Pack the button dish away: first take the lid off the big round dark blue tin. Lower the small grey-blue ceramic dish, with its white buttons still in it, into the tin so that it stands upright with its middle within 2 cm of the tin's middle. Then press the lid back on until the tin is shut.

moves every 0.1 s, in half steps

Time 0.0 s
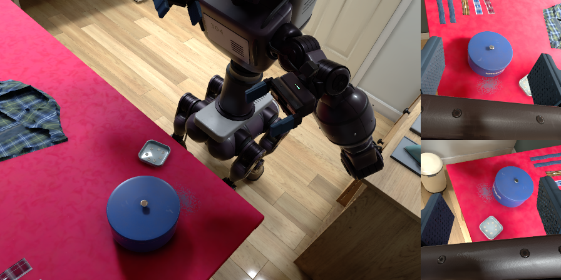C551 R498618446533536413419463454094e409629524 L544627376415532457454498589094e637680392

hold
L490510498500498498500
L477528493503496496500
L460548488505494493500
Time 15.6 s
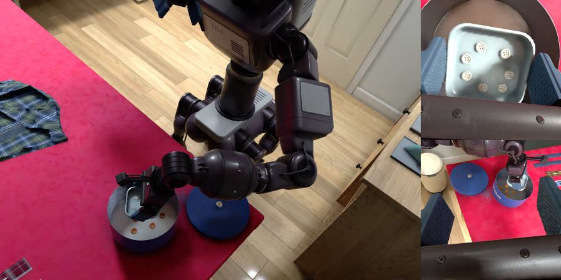C551 R498618446533536413419463454094e409629524 L480706359449586497494500600089e585684380

L500566500
L500572502
L502568502498500500500
L502554500
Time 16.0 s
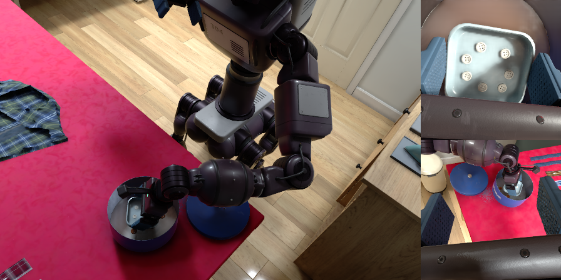C551 R498618446533536413419464454094e409629524 L480721359449586497494500600089e586690383

L500540500
L500526500
L500516500
L500508500
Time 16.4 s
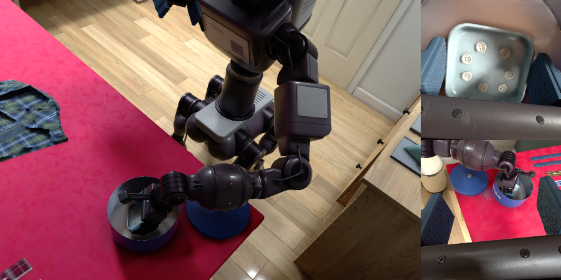C551 R498618446533536413419463454094e409629524 L480727359449586496494500600089e586693384

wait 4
L500500500500500500500
hold
hold
hold
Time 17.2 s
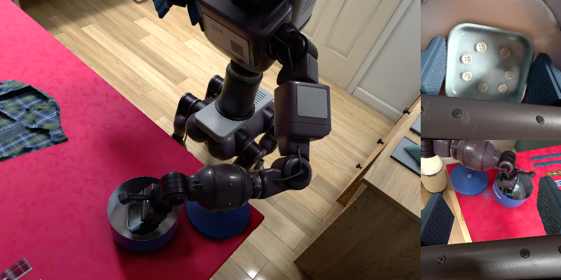C551 R498618446533536413419463454094e409629524 L480727359449586497494500600089e586693384

hold
hold
hold
hold
L500500500500500500510
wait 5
L500498500
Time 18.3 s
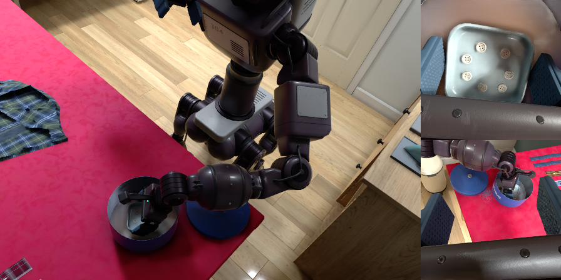C551 R498618446533536413419463454094e409629524 L480727359449586497494500600094e586693384

L500486500
L500468500
L500434500
L500410500
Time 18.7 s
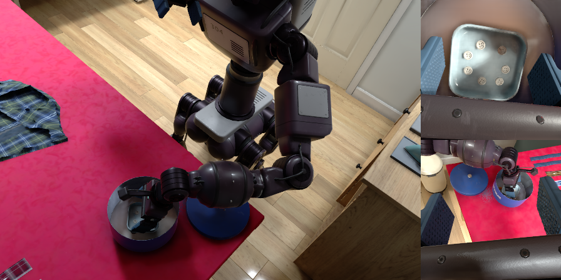C551 R498618446533536413419463454094e409629524 L480719359449586497494500600094e586690382

L504404501
L516420503500496500488
L545450509497486506500
L576480517496476509477
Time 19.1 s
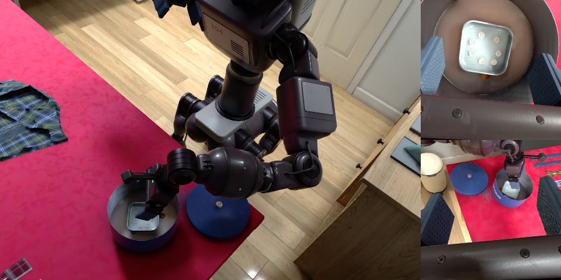C551 R498618446533536413419464454094e409629524 L485702360448585493489501599094e591683379

L596500521496470511500
L598508521496468511471e611508524
L597518523496470511500
L598526521496470511493
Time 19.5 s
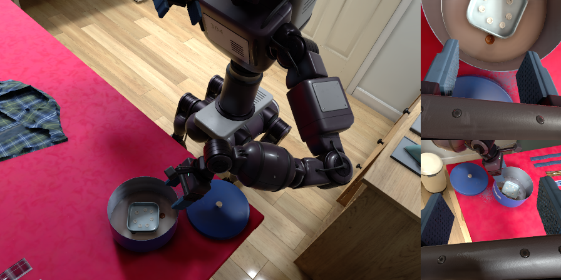C551 R498618446533536413419464454094e409629524 L506704365444580478466503594065e616684384

L598530521496468511500
L598532521496468511494
L598534521496470511500
L594532520496472509500
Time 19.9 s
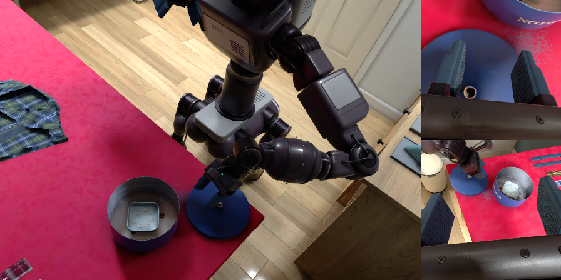C551 R498618446533536413419464454094e409629524 L527710369445574462445501583053e639684395

L572524516496478507500
L547516511497484506500
L524510505
L508504500500498500497
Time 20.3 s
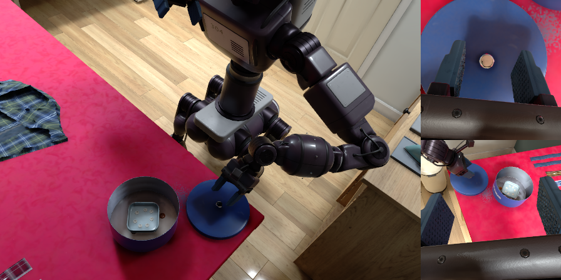C551 R498618446533536413419464454094e409629524 L539714372447571454435500576053e649686404

hold
hold
hold
hold
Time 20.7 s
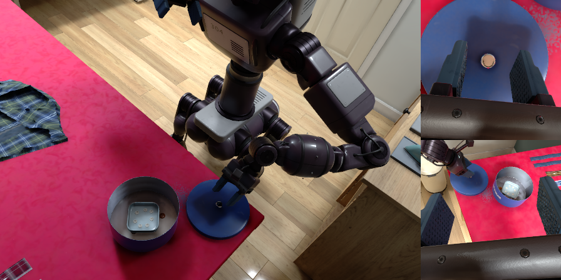C551 R498618446533536413419463454094e409629524 L539714372447571454435500576050e649686404

L493518496500500500493
L487532491500500500488
L487538491
L491532494500500500497
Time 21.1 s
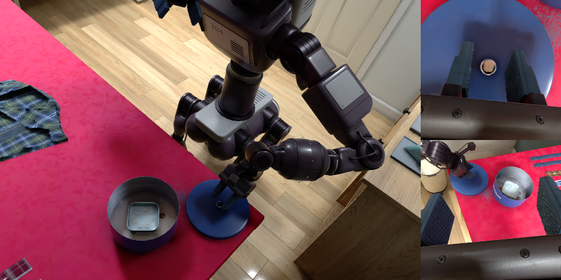C551 R498618446533536413419464454094e409629524 L537720370447571454435500576038e647690405

L494526497
L496522497
hold
L500504500
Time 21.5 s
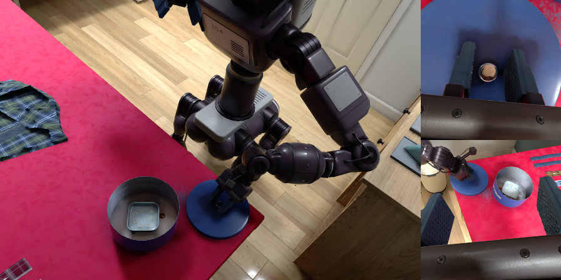C551 R498618446533536413419464454094e409629524 L536724370447571454435500576035e646693406

hold
L500500500500500500465
hold
hold
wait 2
